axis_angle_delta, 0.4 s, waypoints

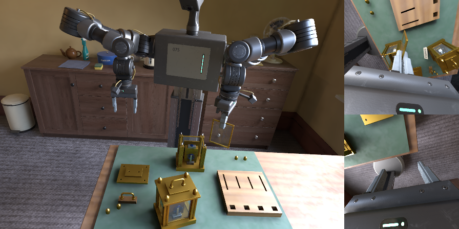R 400 -238 238, 0 0 -100, 20 -98 0, 80. L 478 205 287, 0 0 -100, 95 -30 0, 3. Base. Camera 1280 122 765, -86 -13 -50, -19 98 7

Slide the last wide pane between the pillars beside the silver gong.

right position: 0.0 0.0 0.0; rotation: 0.86 -0.51 0.04 0.1
left position: -0.7 -9.1 -0.2; rotation: -0.01 0.01 1.00 25.0; gripper: 0.0
base: 0.0 0.0 0.0
